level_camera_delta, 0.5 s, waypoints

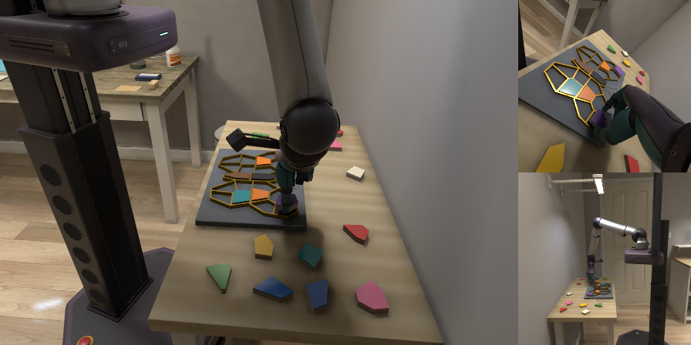R 57 392 522, -1 100 0, 2 0 100, 21, tips 15 21 125, 15 69 125, 7 44 63, -10 42 56, -22 42 51. Base. Camera 444, 1 54 84, 100 -2 0

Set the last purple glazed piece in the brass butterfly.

R500514500500501500485t501510499i501491498m500500500r500500500l501499501 B500500500
